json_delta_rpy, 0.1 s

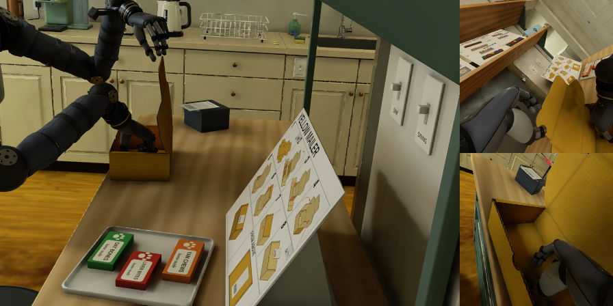R 512 -18 878, -2 -1 -100, 76 64 -2, 30, tips 15 24 125, 23 67 126, 6 71 126, -10 40 66, -21 39 59. L 547 100 1153, 43 -29 -86, -56 66 -50, 30, tips 15 -24 125, 24 -70 126, 7 -69 126, -10 -40 66, -21 -39 60. Base. Camera 752 -1355 1425, 1 94 -35, 100 1 5

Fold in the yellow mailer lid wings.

{"right": {"grip": 0.38}, "left": {"position": {"x": 0.4, "y": 0.4, "z": -0.5}}}
